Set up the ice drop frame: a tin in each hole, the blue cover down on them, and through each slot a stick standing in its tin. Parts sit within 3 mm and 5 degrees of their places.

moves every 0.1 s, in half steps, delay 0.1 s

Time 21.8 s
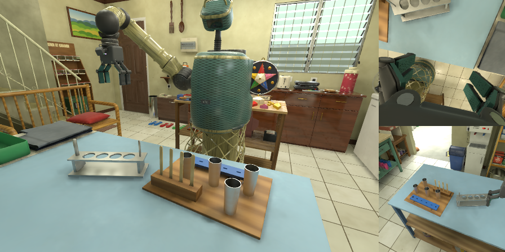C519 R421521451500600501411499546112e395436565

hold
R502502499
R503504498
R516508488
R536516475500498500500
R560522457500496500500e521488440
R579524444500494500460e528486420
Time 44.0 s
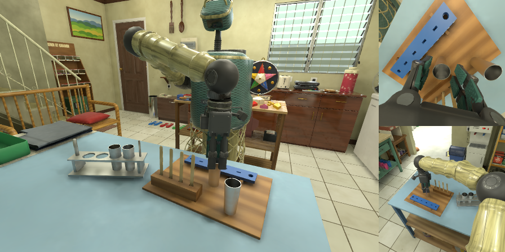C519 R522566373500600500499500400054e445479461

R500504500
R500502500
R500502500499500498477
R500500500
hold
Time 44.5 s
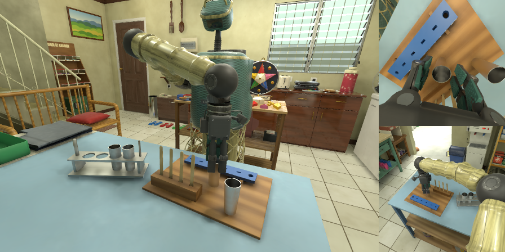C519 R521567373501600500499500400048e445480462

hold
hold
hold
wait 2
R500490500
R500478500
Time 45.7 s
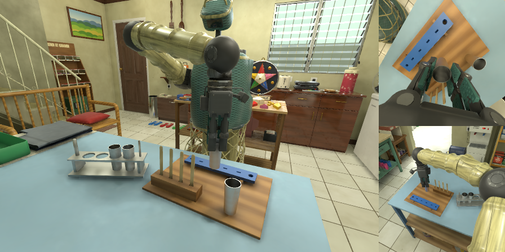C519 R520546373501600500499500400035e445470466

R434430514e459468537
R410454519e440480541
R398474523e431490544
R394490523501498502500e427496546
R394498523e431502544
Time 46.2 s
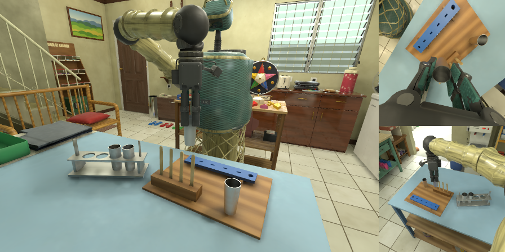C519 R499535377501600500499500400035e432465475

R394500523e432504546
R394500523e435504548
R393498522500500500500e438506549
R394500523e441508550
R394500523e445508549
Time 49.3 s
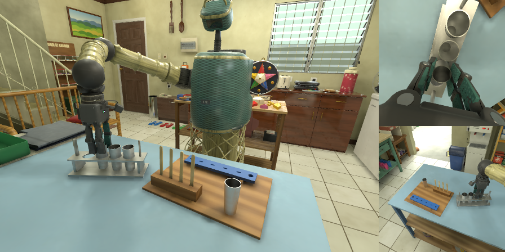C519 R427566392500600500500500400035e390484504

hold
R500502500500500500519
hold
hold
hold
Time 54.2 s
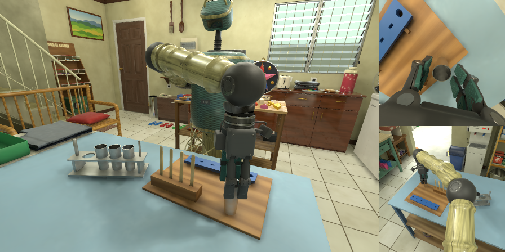C519 R528567346500600500499500400054e470493450

R500500500500500500477
hold
hold
hold
hold
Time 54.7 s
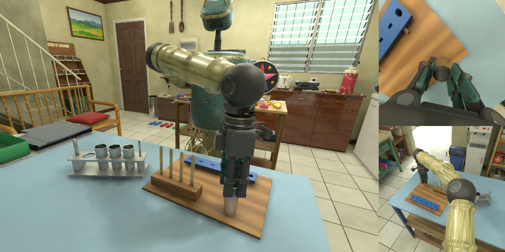C519 R528567346500600500499500400036e470493450

hold
R501490502
R501476502
R500448500e502482503
R500422500e504472507
R498406501e509460508
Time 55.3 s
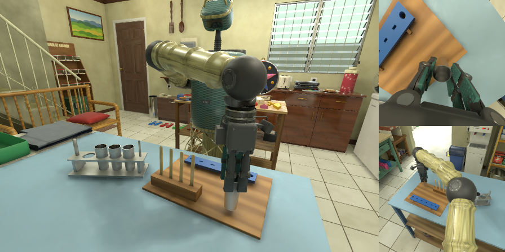C519 R528559346500600500499500400036e470489451

R499398503e513456511
R494402506e510454513
R482414508e496460514
R455436518e463462521
R427458530e429464529
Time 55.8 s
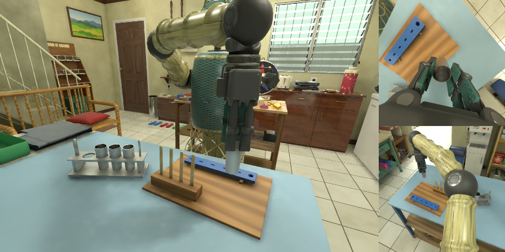C519 R525534347500600500499500400036e469477456

R407478539e407470534
R400492543e400478538
R400500543e402484542
R398500544e408484545
R398498544e412488547
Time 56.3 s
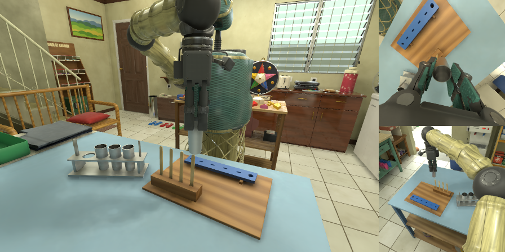C519 R500530357500600499499499400036e442471467

R398498544e416492547
R400500543e420494550
R400500543e426494551
R400500543e428498552
R398500544e431500553
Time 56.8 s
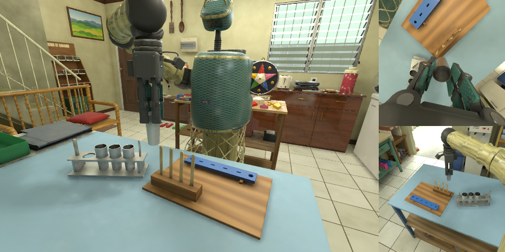C519 R472530369500600499499499400036e420469481

R398500544e434502554
R400498543e437502556
R400498543e442502556
R400498543501498502500e445504557
R400500543e446508556
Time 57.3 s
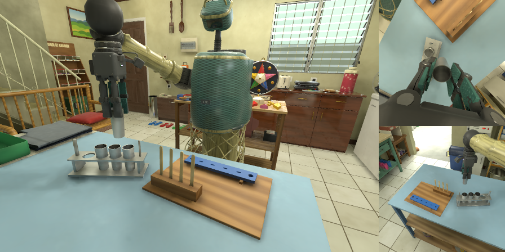C519 R444530381500600500499500400036e403470496

R402506542e450510554
R410526540e452518550
R423548534e458526540
R442564524e466532529
R462568514e475530517
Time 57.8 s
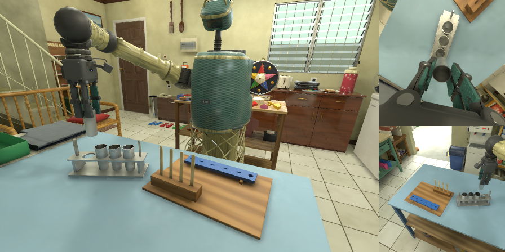C519 R420538391500600500500500400036e390476508

R482558508e485524506
R497542502e493518499
R500522500
R500510500
R501504502
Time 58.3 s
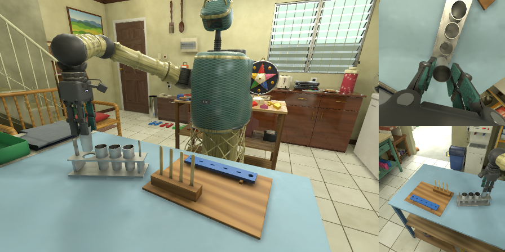C519 R416550392500600500500500400036e388480509

hold
hold
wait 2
R502506499
R502516499
R502532499
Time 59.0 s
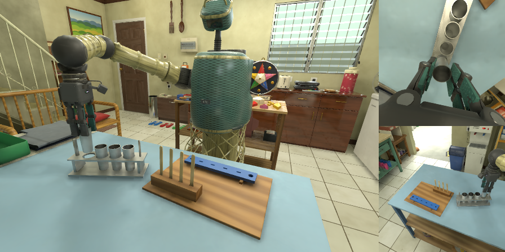C519 R416551392500600500500500400036e388480509

R500542500
R500548500e492526498
R502548499
R502542499
R502528499
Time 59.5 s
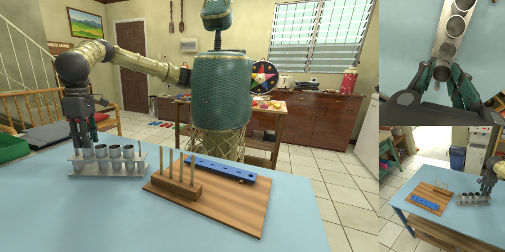C519 R416563392500600500500500400036e387486507

R501514502
R501508502
R500504500
R500502500500500500518
hold
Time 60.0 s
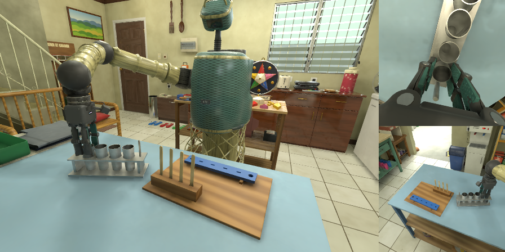C519 R416567392500600500500500400036e387486507

hold
hold
hold
hold
R502492499
R502482499
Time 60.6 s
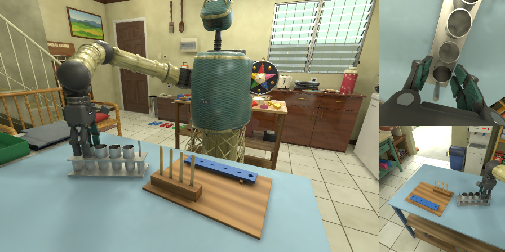C519 R416567392500600500500500400054e387486507

R504468500
R514462501500502500500e504486502
R541468500500506500500e509486495
R568482498500508500500e516484484
R593492498500510500500e525482475
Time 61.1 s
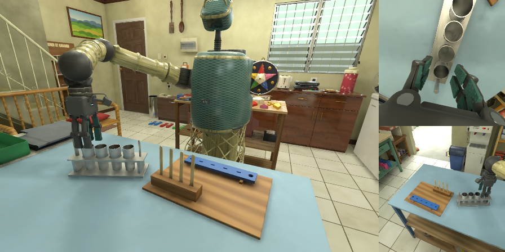C519 R422559392500600500497500400054e389482506

R607498499500514500510e529482470
R609498498502514499500e533482465
R609498498502514499500e537480463
R611502497500514500500e540482461
R611504497499514498500e542484460
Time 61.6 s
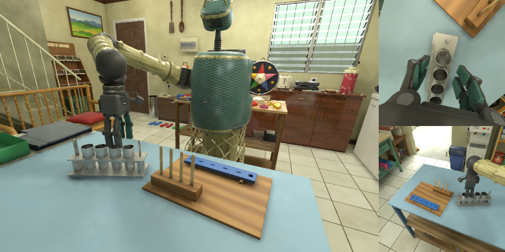C519 R451559392500600500485500401064e399477497

R612510499499514498500e544488457
R610514500500514500500e548492455
R609518498502514499500e551494453
R611520497501514497500e556492452
R611520497499514498500e558496451
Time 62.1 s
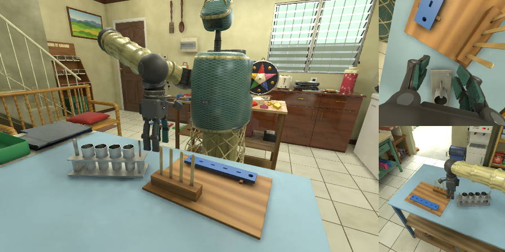C519 R481562392500600500471500404064e413474484

R610520500500514500500e560498452
R610520500500514500500e565498452
R611520497499514498500e567500453
R606520497499514498500e568502457
R598520499500512500500e567504460
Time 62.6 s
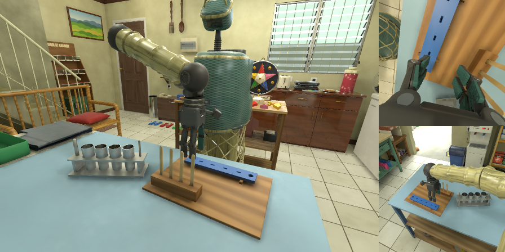C519 R511568391500600500459500409064e431473471

R580518499500510500500e556504469
R559514499499508498500e540504477
R534510499
R516506500
R504504500
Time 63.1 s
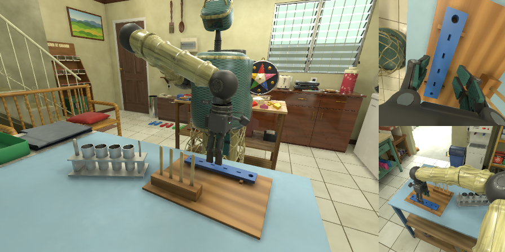C519 R527572391500600500452500412064e441474466

hold
hold
hold
R501510502
R501520502
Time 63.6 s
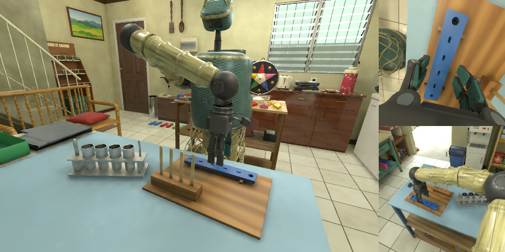C519 R528572391500600500452500412064e441475465

R501530502
R500534500e501520490
R500534500e501520490
R500528500e502512495
R501516502e502508496
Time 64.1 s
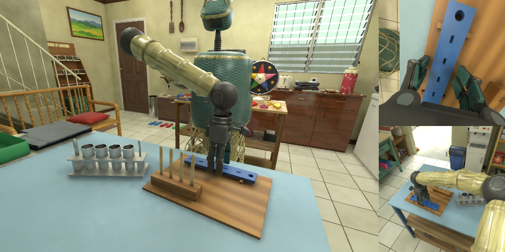C519 R528581391500600500452500412064e441478464

R501506502e501506497
hold
hold
R500500500500500500477
hold
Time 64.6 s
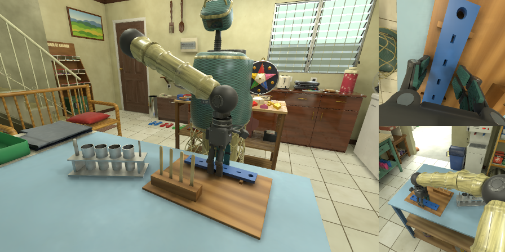C519 R528582392500600500452500412064e441479463

hold
hold
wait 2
R501492502500500500504
R501478502
R500448500
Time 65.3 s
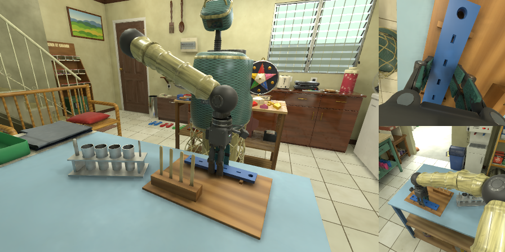C519 R528581392500600500452500412048e441478464

R500422500e497466515
R500404500500502500500e496460521
R493398499500508500500e495454524
R474404499501524502500e487452530
R452420497500542500500e479452537
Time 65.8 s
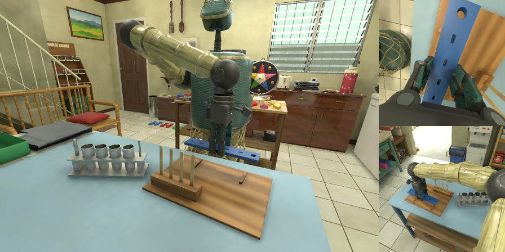C519 R526559391500600500448500415048e439466470

R425446494502562499500e471456542
R407466493502576499500e465462543
R401484492500582500500e465470540
R401494492500584500500e469474538
R401498492500584500500e474474535
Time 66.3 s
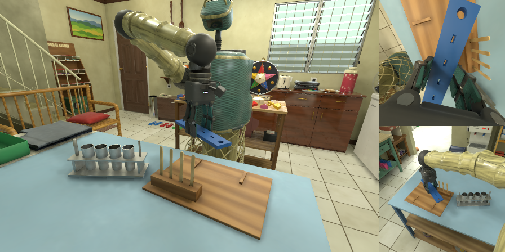C519 R507548390500600500410500457048e432458479

R401498492500584500500e476476534
R402498493501584502500e478478531
R402498493501584502500e482480529
R401498492500584500500e485480527
R401498492500584500500e487482526
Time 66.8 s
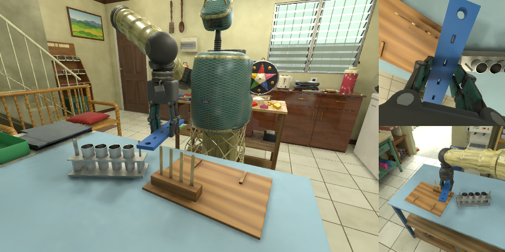C519 R477548387500600500409500542048e424451490

R401498492500584500500e489484522
R401502492500584500500e492488518
R404504492501582502500e494490515
R410506491501578502500e496494509
R425510494498566501500
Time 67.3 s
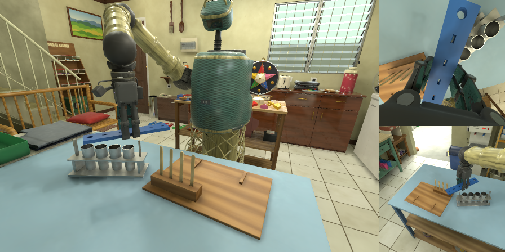C519 R450549385501600501466500594048e422449494

R442510496498550501500
R464508497501530502500
R483508498501516502500
R495508498
R498504501
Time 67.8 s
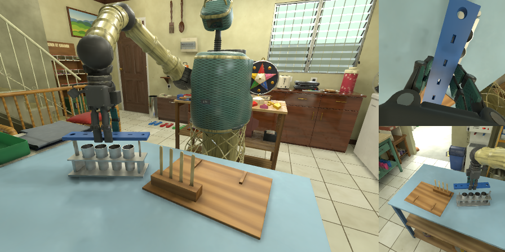C519 R439552384500600500500500600048e422448494

hold
hold
hold
hold
R498500508
R493500516
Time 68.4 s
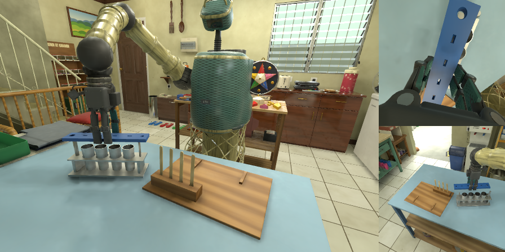C519 R438552384500600500500500600048e422448495

R485498527e480494525
R482500533
R483504530
R488504523
R493506513
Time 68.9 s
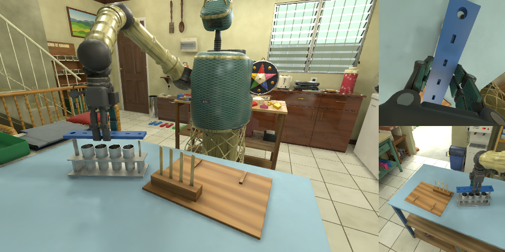C519 R434553391500600500500500600048e417446501

R497506506
R499508503
R500510500
R500514500
R500514500
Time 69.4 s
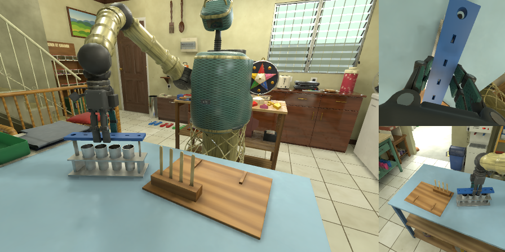C519 R433556392500600500500500600048e417447500

R502516499
R502518499e495510496
R500520500e494512497
R500520500e495508496
R500514500e498504497
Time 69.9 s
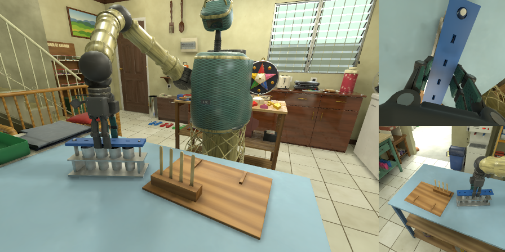C519 R433561392500600500500500600048e416449499

R502508499e499502498
R503506501e500502500
hold
R500500500
hold
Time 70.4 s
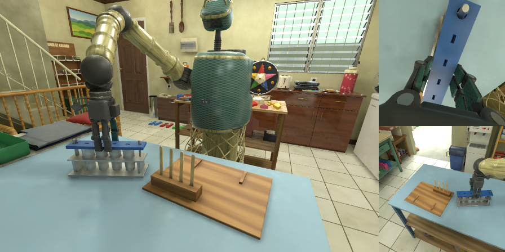C519 R433563392500600500500500600048e416450498

hold
hold
R500500500500500500516
hold
hold
hold
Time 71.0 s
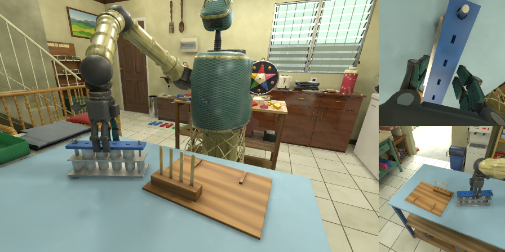C519 R433563392500600500500500600064e416450498

hold
hold
R502492499
R506482499500502500500
R519464494498506501500
R536448487498510501460e527476499
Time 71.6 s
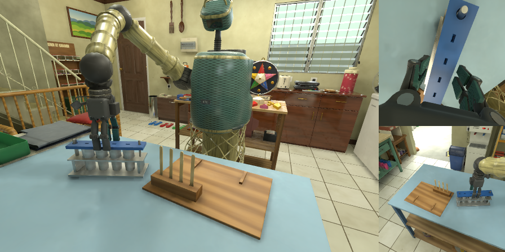C519 R435559392499600500502500600064e418448499

R560444475500518500460e543474487
R578452467501524502464e560474473
R589466463501528502500e571478462
R594480463501528502500e573486459
R592492464501528502500e574492456
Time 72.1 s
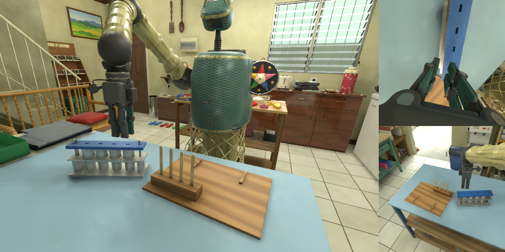C519 R456548383498600501524500597022e434442491

R589498463500528500500e574498456
R584500466500526500500e570500461
R575500469500524500500e561504466
R556500477500518500500e545504474
R537500484500512500500e531504485
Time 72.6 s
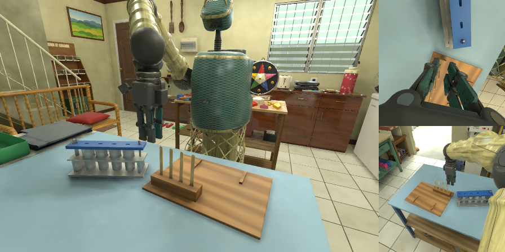C519 R476548375497600502545500589022e452442481

R518500492e515502494
Re505500497
hold
R500500500
hold
hold
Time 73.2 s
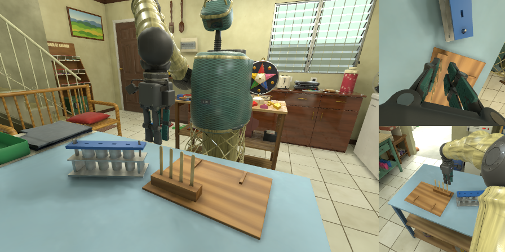C519 R479548374497600502548500588022e454442480

hold
R499506503500502500500
R499514503
R499524503
R499528503e496510493
R498526501e496510493
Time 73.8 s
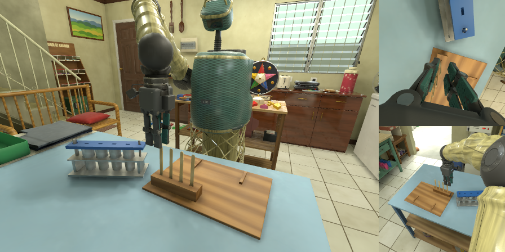C519 R479553374497600502548500588022e454443479

R498520501e499508494
R501512502e501504497
R501506502e499502498
R500502500
hold
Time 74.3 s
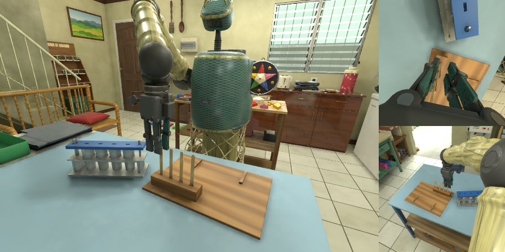C519 R479556374497600502548500588022e453445478

R500500500498502501478
hold
hold
hold
hold
hold
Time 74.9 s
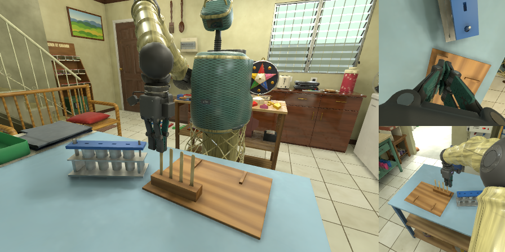C519 R478556374497600501549500587001e454444479

R502490499
R502476499
R502446499e499484514
R499420503500498500500e497476523
R487408510500492500500e491468533
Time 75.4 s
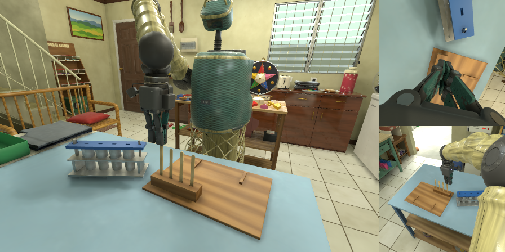C519 R479545374497600501549500587001e454441482

R473408517500488500500e479468540
R453428527502480499500e458474544
R437450535501472497500e441482547
R430476539501468497500e433490547
R430490542499468498500e433498547
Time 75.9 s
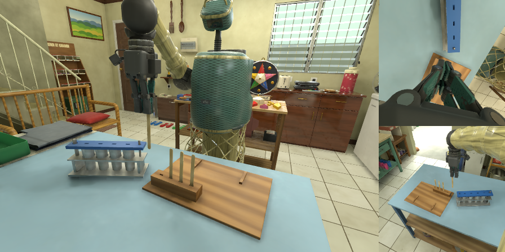C519 R465528382498600500529500596001e441434494

R431496541499468498500e433502545
R435498539502470499500e439506542
R444500531502474499500
R456502525500480500500
R473502517500488500500
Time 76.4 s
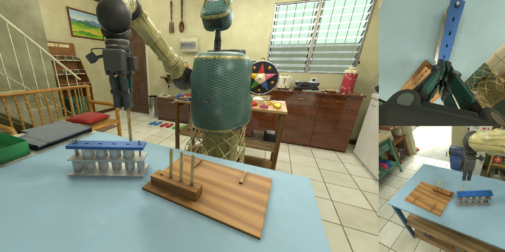C519 R450528391500600500505500600001e428435503

R487500510500494500500
R497504502
R499506498
R500506500
hold
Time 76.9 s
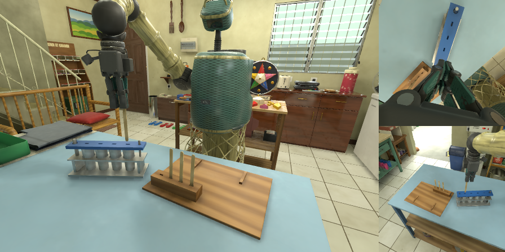C519 R447529392500600500501500600001e425436506

hold
R502500499
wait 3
R502502499502498499500
R502506499
R500510500
